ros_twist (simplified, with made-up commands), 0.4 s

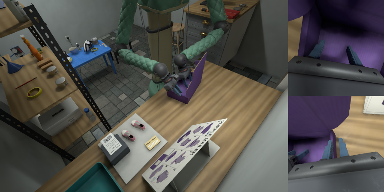R 709 -311 109, 50 39 -77, 61 -80 -1, 18. L 594 -146 18, 35 21 -91, 51 -86 0, 66. Base. Camera 1234 -705 860, -63 18 -76, 41 90 -13

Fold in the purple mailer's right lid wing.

right_twist: {linear: {x: 0.067, y: -0.082, z: 0.036}, angular: {x: 0.20, y: -0.21, z: 0.58}}
right_gripper: {position: 0.018}
left_twist: {linear: {x: 0.000, y: -0.001, z: 0.000}, angular: {x: 0.00, y: 0.00, z: 0.00}}
left_gripper: {position: 0.066}
cmd_vel: {linear: {x: 0.000, y: 0.000}, angular: {z: 0.000}}
